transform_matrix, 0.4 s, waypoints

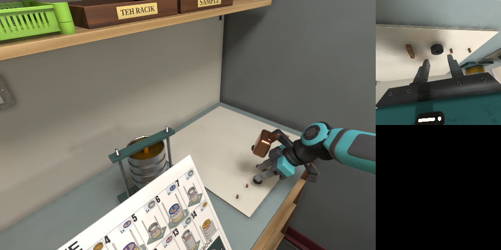R 570 -58 855, 51 34 -79, -56 83 0, 44. Base. Camera 252 413 1407, 71 -43 -56, -54 -84 -3
matrix: -0.654 -0.555 0.514 0.570 -0.437 0.832 0.342 -0.058 -0.618 -0.001 -0.786 0.855; gripper: 0.044
base: 0.000 0.000 0.000

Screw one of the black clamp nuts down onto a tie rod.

matrix: -0.567 -0.694 0.444 0.569 -0.547 0.720 0.427 -0.058 -0.616 -0.001 -0.788 0.837
